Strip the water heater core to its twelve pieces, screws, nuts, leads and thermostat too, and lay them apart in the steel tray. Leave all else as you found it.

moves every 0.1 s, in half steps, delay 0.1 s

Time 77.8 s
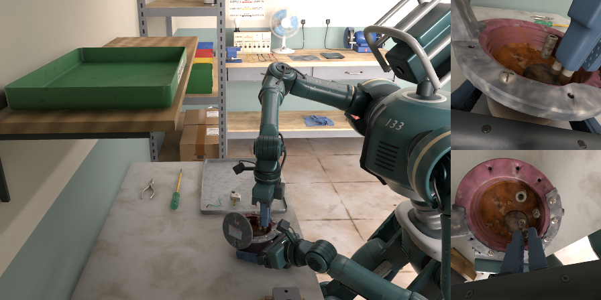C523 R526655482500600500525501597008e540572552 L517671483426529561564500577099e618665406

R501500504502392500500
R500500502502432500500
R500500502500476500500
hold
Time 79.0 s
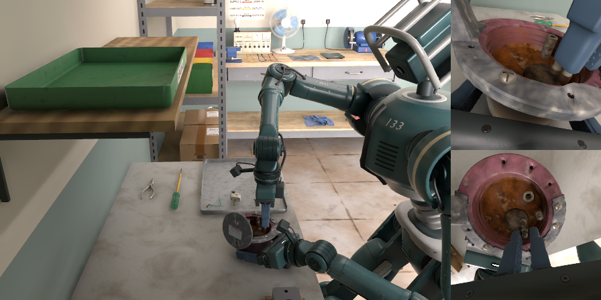C523 R526655482500600500536500593012e541571551 L517671482427529561564500577099e618664406

hold
hold
hold
R500500500500482500494
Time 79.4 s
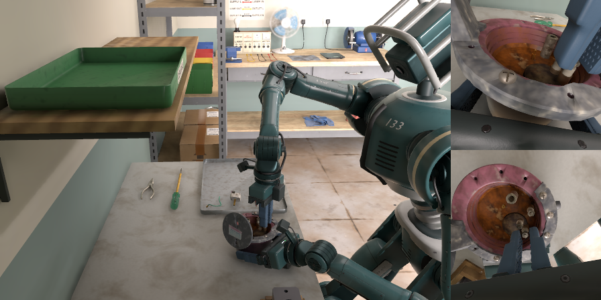C523 R526655482500600500553500585012e541571551 L517671482427529561564500577099e618664406

R500500502500460500500
R500500502500428500500
R501500504500398500500e497510505
R501500504500386500500
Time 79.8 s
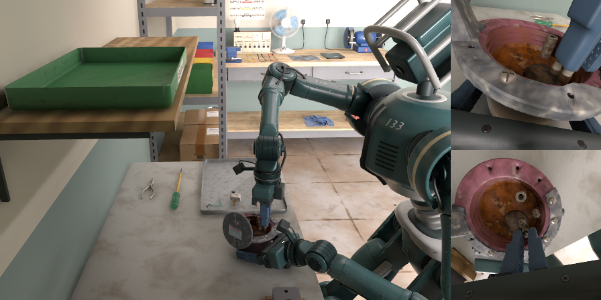C523 R526655482500600499525501597008e540572552 L517671483426529561564500577099e618665406

R501500504500392502500
R501500504502432500500
R500500502502476500500
hold
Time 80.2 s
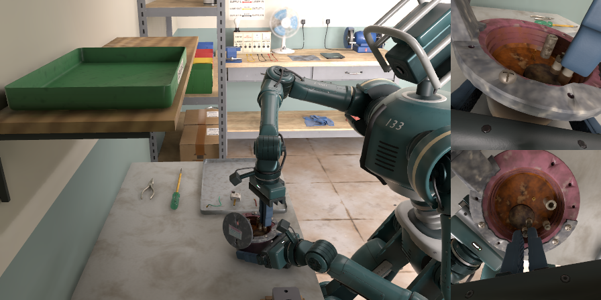C523 R527655483500600500455500589008e540575553 L517671483426529561564500577099e618665406

hold
R500500502500516500505
R500500502500540500500
R500500498500572500500
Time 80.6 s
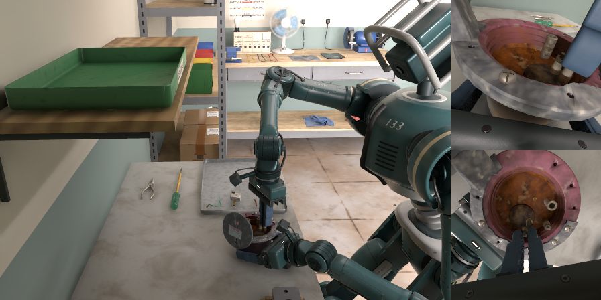C523 R527655483500600500462500592013e540575554 L517671482426529561564500577099e618665406

R499500496502600500500
R500500498502614500500
R500500498500610500500
R500500498500568500500
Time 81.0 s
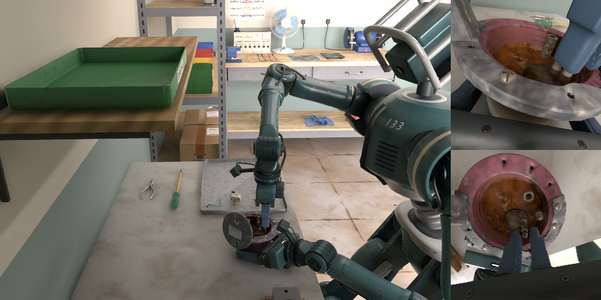C523 R526655482500600500526500597013e540572552 L517671482427529561564500577099e618665406

hold
R500500500
R500500500500500500500
hold
R500500500500498500494
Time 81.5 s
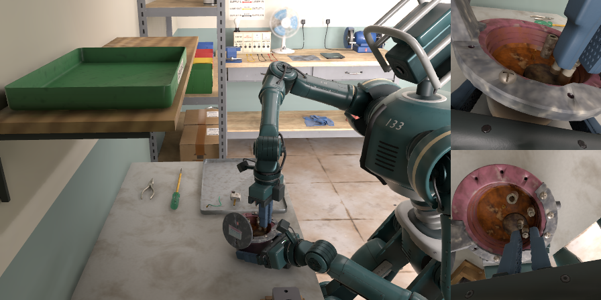C523 R526655482500600500553500585013e541571551 L517671482427529561564500577099e618664406

R500500502500482500500
R502500501500460500500
R502500501500428500500e498506507
R501500504500400500497
